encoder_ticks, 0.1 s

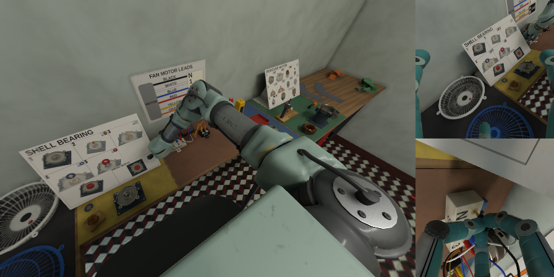R joints 90 6 -141 82 -156 67 -69, 653 -126 64, 67 -23 -71, 67 -22 71, 2, tips 0 -8 142, 10 0 144, -10 0 144. L joints -31 45 79 110 -89 101 -152, 283 511 375, 80 -54 -25, -50 -84 21, 142, tips 0 82 147, 71 -41 147, -71 -41 147. Torso joints 442. Base. Head -33 48. Camera 91 -40 675, 57 -37 -74, -54 -84 0
3075,2114,442,2978,279,2810,1267,2,0,-8,142,10,0,144,-10,0,144,1690,2565,2947,3301,1032,3192,317,142,0,82,147,71,-41,147,-71,-41,147,442,0,0,2048,1675,2589

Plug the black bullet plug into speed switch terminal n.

3068,2115,442,2969,277,2804,1267,3,0,0,137,-12,-7,131,12,-8,130,1690,2565,2947,3302,1032,3192,317,142,0,82,147,71,-41,147,-71,-41,147,442,0,0,2048,1676,2588
